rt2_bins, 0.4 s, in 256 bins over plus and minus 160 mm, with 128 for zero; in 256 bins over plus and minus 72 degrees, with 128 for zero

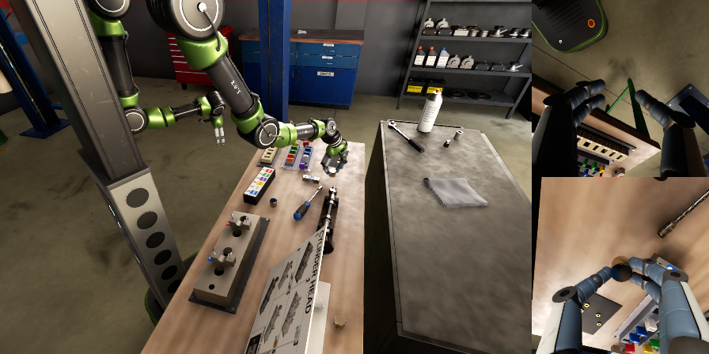R 636 -288 861, 0 1 -100, -88 47 0, 20, tips 0 -19 145, 12 19 146, -12 18 146. L 407 238 903, 0 0 -100, 50 87 0, 41, tips 0 30 146, 12 -29 147, -12 -29 147. Base. Camera -245 -792 1599, 54 57 -62, 72 -70 -2

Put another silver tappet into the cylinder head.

0 58 137 152 128 128 118 244 128 128 128 128 128 128 128 128 128 128 128 128 128 128 128 171 128 128 128 128 128 128 128 128 128 128 128 128
